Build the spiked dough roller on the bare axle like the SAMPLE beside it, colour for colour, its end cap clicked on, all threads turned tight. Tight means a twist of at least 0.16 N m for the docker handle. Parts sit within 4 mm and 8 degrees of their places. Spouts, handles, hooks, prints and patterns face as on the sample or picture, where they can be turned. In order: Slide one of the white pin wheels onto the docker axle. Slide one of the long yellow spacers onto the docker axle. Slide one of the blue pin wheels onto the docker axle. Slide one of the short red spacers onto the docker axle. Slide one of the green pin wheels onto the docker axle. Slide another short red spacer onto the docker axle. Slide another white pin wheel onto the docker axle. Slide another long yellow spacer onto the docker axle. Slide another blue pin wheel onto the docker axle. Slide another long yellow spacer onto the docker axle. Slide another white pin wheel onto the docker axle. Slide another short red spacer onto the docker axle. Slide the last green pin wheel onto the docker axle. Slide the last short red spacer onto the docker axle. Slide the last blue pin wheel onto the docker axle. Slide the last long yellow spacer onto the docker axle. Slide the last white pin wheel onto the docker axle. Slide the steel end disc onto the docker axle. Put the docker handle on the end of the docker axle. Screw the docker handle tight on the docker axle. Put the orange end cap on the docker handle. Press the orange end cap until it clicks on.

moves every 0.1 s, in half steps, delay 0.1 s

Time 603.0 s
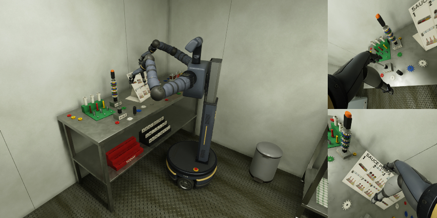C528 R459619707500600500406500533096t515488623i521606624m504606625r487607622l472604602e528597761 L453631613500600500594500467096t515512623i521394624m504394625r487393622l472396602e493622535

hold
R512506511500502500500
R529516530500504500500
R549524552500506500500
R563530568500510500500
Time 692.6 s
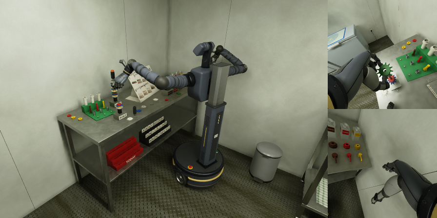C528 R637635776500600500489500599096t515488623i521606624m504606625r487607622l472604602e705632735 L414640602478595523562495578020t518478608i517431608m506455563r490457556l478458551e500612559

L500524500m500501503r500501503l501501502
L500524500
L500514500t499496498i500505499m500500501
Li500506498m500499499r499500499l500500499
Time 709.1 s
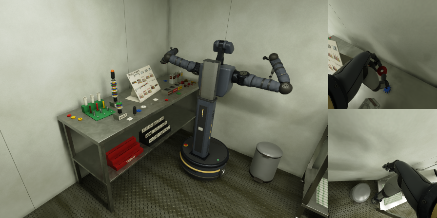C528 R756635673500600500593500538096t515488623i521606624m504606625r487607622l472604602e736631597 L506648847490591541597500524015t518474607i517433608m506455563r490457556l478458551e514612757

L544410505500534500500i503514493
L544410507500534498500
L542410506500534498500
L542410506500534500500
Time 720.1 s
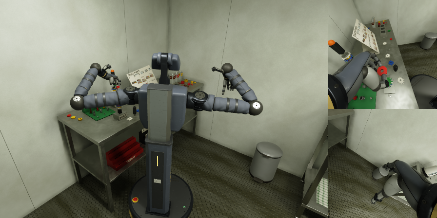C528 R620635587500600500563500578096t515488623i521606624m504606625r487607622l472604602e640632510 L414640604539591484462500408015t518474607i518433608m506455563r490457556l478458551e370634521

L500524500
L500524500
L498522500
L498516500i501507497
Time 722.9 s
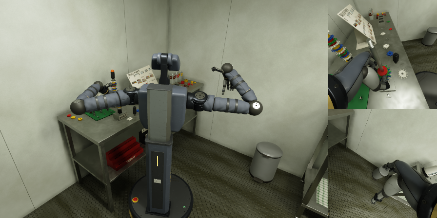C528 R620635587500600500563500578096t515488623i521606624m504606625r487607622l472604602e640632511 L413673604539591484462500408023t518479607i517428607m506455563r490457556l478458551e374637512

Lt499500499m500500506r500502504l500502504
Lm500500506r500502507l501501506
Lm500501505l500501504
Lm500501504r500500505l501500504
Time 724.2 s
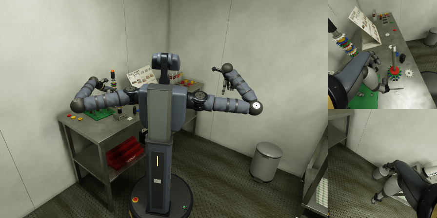C528 R620635587500600500562500578096t515488623i521606624m504606625r487607622l472604602e640632510 L402665609539591485464500407031t516485607i516422608m506457574r490460566l478461559e372636516

L461428542500482500500
L496412540500480502500
L530412536500478502500
L556418533501476502500e489488543
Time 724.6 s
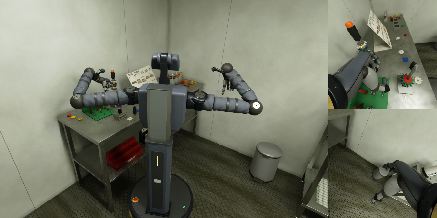C528 R620635587500600500563500578096t515488623i521606624m504606625r487607622l472604602e640631510 L396648619540591490477500403030t516485607i516422608m506457574r490460566l478461559e369633525

L571426528501474502500e488490547
L578432526500472500500e490490555
L586442526500470500500
L592450528500468502500
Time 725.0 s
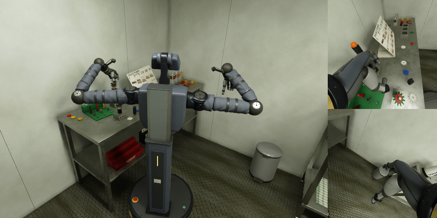C528 R620635587500600500563500578096t515488623i521606624m504606625r487607622l472604602e640631510 L412632625540592499497500400030t516485607i516422608m506457574r490460566l478461559e367631536

L596460529500468502500
L598466529500468500500
L600476529500466500500
L601482532500466500500
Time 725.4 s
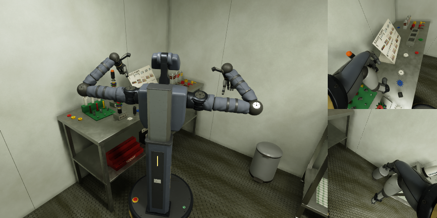C528 R620635587500600500563500578096t515488623i521606624m504606625r487607622l472604602e640631510 L433623632538592508522500402030t516485607i516422608m506457574r490460566l478461559e367627560

L603490534498466500500
L605500535498466501500e582458641
L604510537500464502500e582438608
L600516538500464502500e586426584
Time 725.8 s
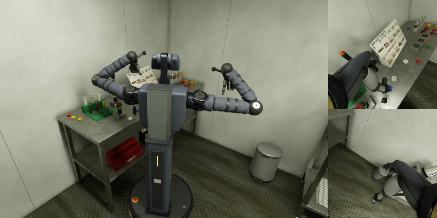C528 R620635587500600500563500578096t515488623i521606624m504606625r487607622l472604602e640632510 L456622640533593517547500412030t516485607i516422608m506457574r490460566l478461559e381621594

L595528541500466500500e588430568
L590538544500466500500e591434556
L583548548498466501500e595438547
L576554548498464501500e598442537
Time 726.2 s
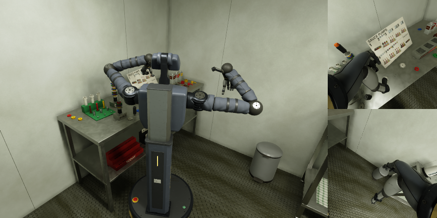C528 R620635587500600500563500578096t515488623i521606624m504606625r487607622l472604602e640632510 L476629649526593525568500427030t516485607i516422608m506457574r490460566l478461559e401606610

L570564551500466500500e598450529
L561570553500468500500e595474530
L550576554498468500500e590508537
L540584554498468500500e583534540
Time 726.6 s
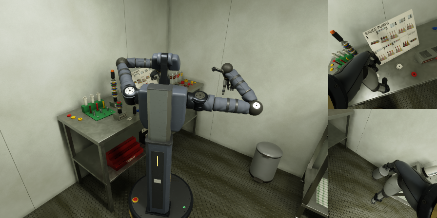C528 R620635587500600500563500578096t515488623i521606624m504606625r487607622l472604602e640632511 L491644661518594530585500447030t516485607i516422608m506457574r490460566l478461559e423596617

L529588555498470500500e572546535
L521588555500472500500
L511588554500472500500
L500590556500474500500
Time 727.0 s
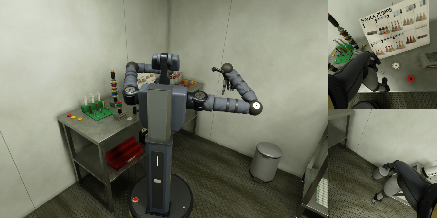C528 R620635587500600500563500578096t515488623i521606624m504606625r487607622l472604602e640632511 L497663674511594532595500469030t516485607i516422608m506457574r490460566l478461559e440605625

L488590555500476500500
L478588554500478500500e528556511
L466586553498480500500e521550507
L461578548498482500500
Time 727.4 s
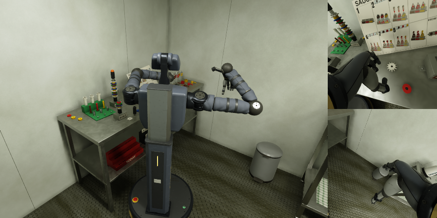C528 R620635587500600500562500578096t515488623i521606624m504606625r487607622l472604602e640632511 L493683686504595532599500487030t516485607i516422608m506457574r490460566l478461559e449618629

L464560536500488500500
L473538524502492500500
L484520514
L492510506500498500500
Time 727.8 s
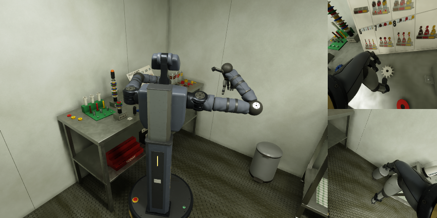C528 R620635587500600500563500578096t515488623i521606624m504606625r487607622l472604602e640632511 L486695694501595532600500496030t516485607i516422608m506457574r490460566l478461559e451628630

L495504503
hold
hold
hold
hold
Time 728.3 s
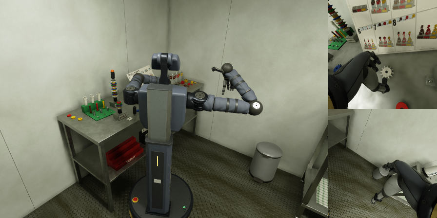C528 R620635587500600500563500578096t515488623i521606624m504606625r487607622l472604602e640632511 L486696694501595532600500496030t516485607i516422608m506457574r490460566l478461559e451629630

L496514499
L492532500
L490542499500500498500
L492542500
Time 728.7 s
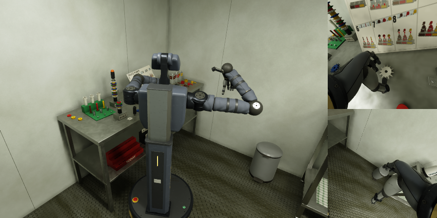C528 R620635587500600500563500578096t515488623i521606624m504606625r487607622l472604602e640632511 L484701694501595532600500496030t516485607i516422608m506457574r490460566l478461559e451631630

L496532499
L500522498502502500500
Le506500500
L500504500500500500500
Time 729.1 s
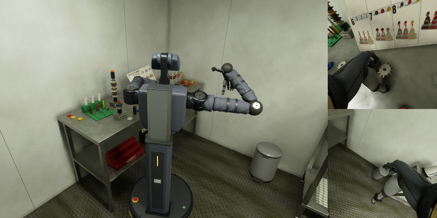C528 R620635587500600500563500578096t515488623i521606624m504606625r487607622l472604602e640632511 L484707694502594533600500495030t516485607i516422608m506457574r490460566l478461559e450635630

hold
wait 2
Lt501492499i501505500
Lt501490499
Lt500494500i500502500
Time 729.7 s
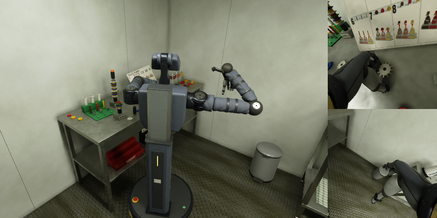C528 R620635587500600500563500578096t515488623i521606624m504606625r487607622l472604602e640632511 L484707694502594533600499496029t516483607i516423608m506457574r490460566l478461559e451635630

L500500500t500495499i501507498m500500499r500500499l501500499
Lt501487496i503516493m500500497r500500497l501500497
Lt502480493i504522490
Li503519491m500500497r500500497
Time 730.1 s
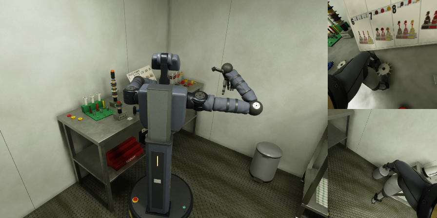C528 R620635587500600500563500578096t515488623i521606624m504606625r487607622l472604602e640632511 L484707694502594533600500496020t517477606i517427607m506456573r490460565l479461558e451635630

Lt501478491i503521491m500500497r500500497l500500498
Lt501477490i504521491m500500497l501499498
Lm500500497r500500497l501499498
Lm500500497r500500497l500499498
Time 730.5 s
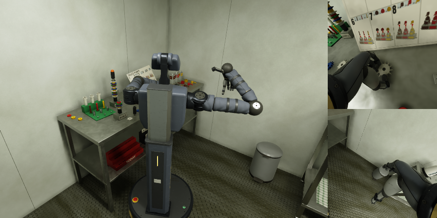C528 R620635587500600500563500578096t515488623i521606624m504606625r487607622l472604602e640632511 L484707694502594533600499496018t519476607i517429606m506456569r490460561l479460555e451635630

L498490501500502500500t499481491i503520491m500500497l500500498
L498468501500506500500t499482492i502519492m500500497r500499498l500500498
L498438501500516500500t499484493i503516494m500500497r500499498l500499498e469452498
L492410500500528500500t498489495i502511496m500500497e450432495
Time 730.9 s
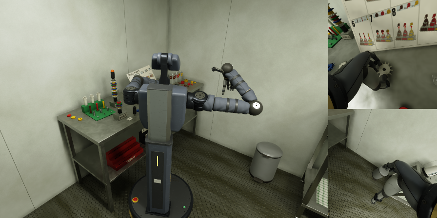C528 R620635587500600500563500578096t515488623i521606624m504606625r487607622l472604602e640632511 L484704694503594533600499493017t520475607i517430607m506456565r490460558l479460553e449633630

L486396498500538500500t498494497i501507498r499499498l500499498e433426489
L480396499500542500500t498495497i501506498m500499499l500499499e428432484
L473398499500540500500t498494497m500498499r499499499e424434474
L468398498500540500500t498495498i501505499r500498500
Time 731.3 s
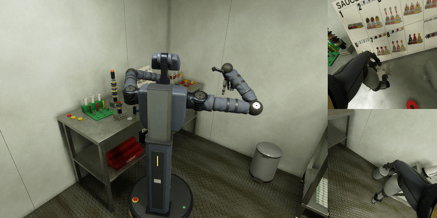C528 R620635587500600500562500578096t515488623i521606624m504606625r487607622l472604602e640632510 L481682694511594531595500467018t519476607i517430607m506456562r490459556l478458550e435617628

L460400494500542500500i501505498m500499500
L452404488500542500500t498496498i500504499
L445412480500540500500e409466446
L441418471500540500500i501503499
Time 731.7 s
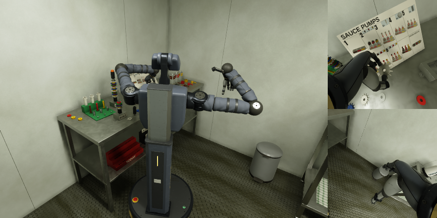C528 R620635587500600500562500578096t515488623i521606624m504606625r487607622l472604602e640632511 L473660692520594526580500439020t518477607i517430607m506454562r490457556l478458550e416607619

L438426459498542500500t499497499m500501501
L435436448498542500500t499496499i500504499
L433446440500540500500
L433456431500540500500t500495498i501505498
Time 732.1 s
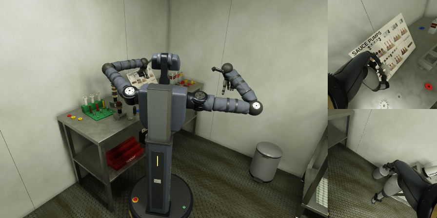C528 R620635587500600500562500578096t515488623i521606624m504606625r487607622l472604602e640632511 L460644683528594518557499418019t517477607i517430608m506455563r490457556l478458550e396604605

L434466426500542500500
L435474422500542500500t500494498i501506498e431542412
L436482420500542500500t500493498i501508498e442542411
L436488418498542501500t500491498i501509497e451550415
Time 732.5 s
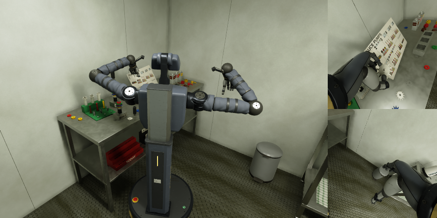C528 R620635587500600500562500578096t515488623i521606624m504606625r487607622l472604602e640632511 L445635667532594510528500404019t518477606i517430608m506455563r490457556l478458550e378612586

L437492416498542501500t500490497i501510496
L437498416500542500500i502510496
L436502418500542500500
L436504418498542501500
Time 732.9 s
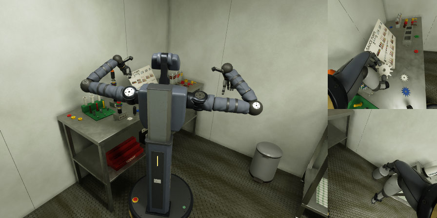C528 R620635587500600500562500578096t515488623i521606624m504606625r487607622l472604602e640632510 L431634648534594500497501400019t518476607i517430608m506455563r490457556l478458550e369625567

L439506416498542501500
L439508416498542501500
L436512418498542501500t500491497i501509497e501550457
L436514418498542501500
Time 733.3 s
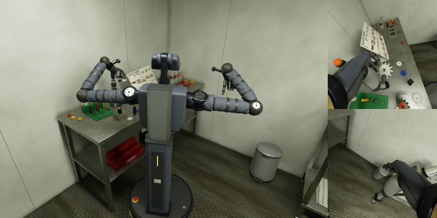C528 R620635587500600500563500578096t515488623i521606624m504606625r487607622l472604602e640632510 L417635629531594489466501406019t518476607i517430608m506455563r490457556l478458550e366637553

L445512430498536501500
L461508449498526501500
L475506469498516501500i502508497
L486504484498510501500t500493497i501507497
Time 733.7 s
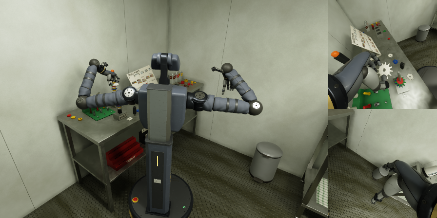C528 R620635587500600500562500578096t515488623i521606624m504606625r487607622l472604602e640632511 L405638613527595482443501418019t518477607i517430608m506455563r490457556l478458550e367646546

L494502492t500496498i501504498
Lm500500501r500500501l500501501
Lm500500502l501501502
Lr500501502
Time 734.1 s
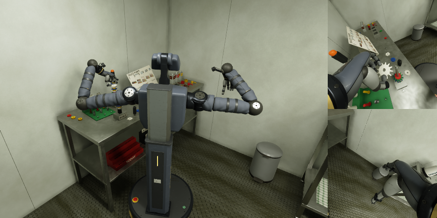C528 R620635587500600500562500578096t515488623i521606624m504606625r487607622l472604602e640632511 L403638611526595480439500421019t518477607i517430608m506455563r490457556l478458551e367646545

hold
hold
L517498490497500503500t499495499m500500499r500500499
L535498478496498507500l500500499
L539500475496496509500
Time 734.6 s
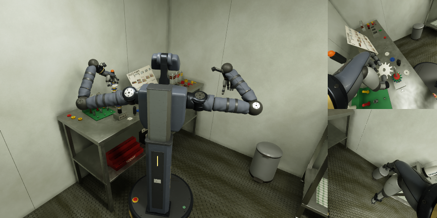C528 R620635587500600500563500578096t515488623i521606624m504606625r487607622l472604602e640632511 L406638609524595479439497421019t518477607i517430608m506455564r490458558l479459552e367646545

L535504478496496507500i501505498e502506500
L522510487r500499499
L508516494500500502500
L500522498
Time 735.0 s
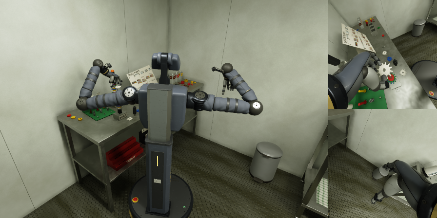C528 R620635587500600500563500578096t515488623i521606624m504606625r487607622l472604602e640631510 L412640605520595477441493419019t517477607i517430608m506455564r490457557l478459551e368647545

L500524500
L500524500
L500522500
L500514500
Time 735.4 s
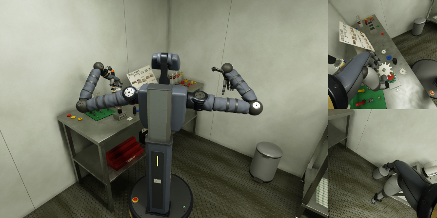C528 R620635587500600500563500578096t515488623i521606624m504606625r487607622l472604602e640631510 L412645605520595477441493420019t517477607i517430608m506455564r490457556l478459551e368649542

hold
hold
hold
L500522500
L500546500e507524479
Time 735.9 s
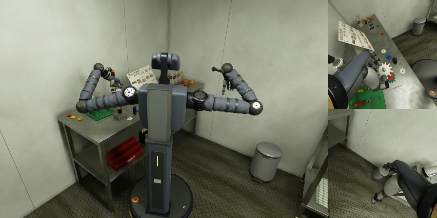C528 R620635587500600500563500578096t515488623i521606624m504606625r487607622l472604602e640631510 L412646605520595477441493420019t517477607i517430608m506455564r490457556l478459551e369650541

L498564500e512532470
L498574501e515530465
L500572500e515526465
L500564500t500494498i500506498e514522470
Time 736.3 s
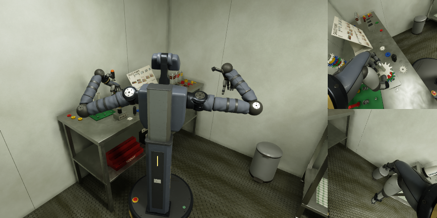C528 R620635587500600500562500578096t515488623i521606624m504606625r487607622l472604602e640632510 L412659605520595477441493420019t517477607i517430608m506455564r490457556l478459551e371656534

L500546500t500495498i500505498m500500499
L500528500
L500514500
hold
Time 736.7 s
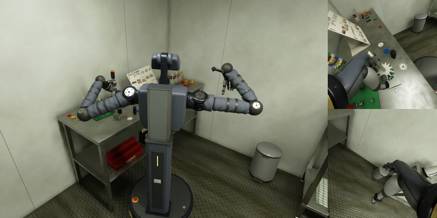C528 R620635587500600500563500578096t515488623i521606624m504606625r487607622l472604602e640631510 L412670605520595477441493420019t517477607i517430608m506455563r490457556l478459551e373659529

hold
Lm500500501r500500501l500500501
Lt499500499i500500499m500501505r499500503l500500503
Lt498504501i499495500m500502508r500501505l501503504
Lt497506501i499494500m500500506r500502507l500501505
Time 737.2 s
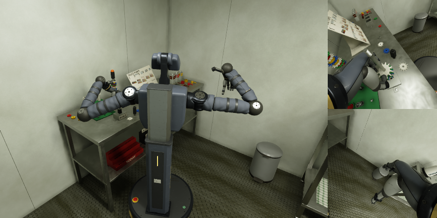C528 R620635587500600500563500578096t515488623i521606624m504606625r487607622l472604602e640631510 L412671605519595477441493420019t517477606i517429607m506456566r490457558l478459553e373659529

Lt499506500i499494500m500500506l500501503
Lm500499504r500502503l500500502
Lt501501499i500499500r500500502l500500502
Lr500500502
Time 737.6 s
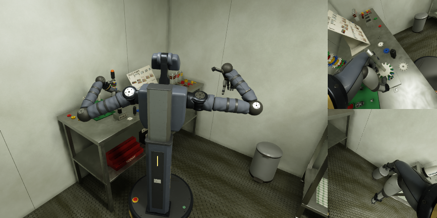C528 R620635587500600500563500578096t515488623i521606624m504606625r487607622l472604602e640631510 L412671605520595477441493420028t516483606i516423607m506456573r490460565l478461558e373659529

Lm500500501l501500502
Ll501500501
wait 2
L495484505t500502501i500498500
L485468511
L464468526
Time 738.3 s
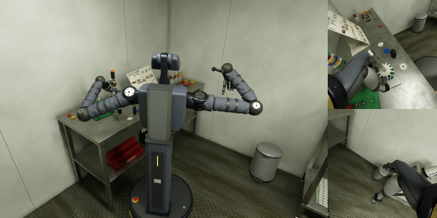C528 R620635587500600500563500578096t515488623i521606624m504606625r487607622l472604602e640631510 L411669605520595477441493420028t516483607i516423607m506456574r490459566l479461559e373658530

L444472543e484474539
L435462552500502500500e482468553
L437446554501504502500e482460562
L445432552503506503500
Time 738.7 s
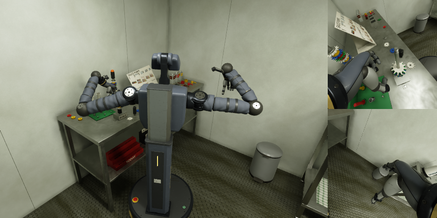C528 R620635587500600500563500578096t515488623i521606624m504606625r487607622l472604602e640632510 L400661614520595477441493420031t516484607i516421607m506456574r490459566l479461559e369653538

L456424551503506503500
L461420550505506505500
L463418548505506505500
L465416549503506503500
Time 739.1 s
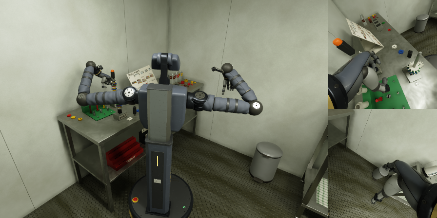C528 R620635587500600500562500578096t515488623i521606624m504606625r487607622l472604602e640632511 L389645625517596479437494422031t516484607i516421607m506456574r490459566l479461559e367640553

L467416549503508503500
L468418552505508503500
L468420554507508506500
L467424558505508505500e536414571
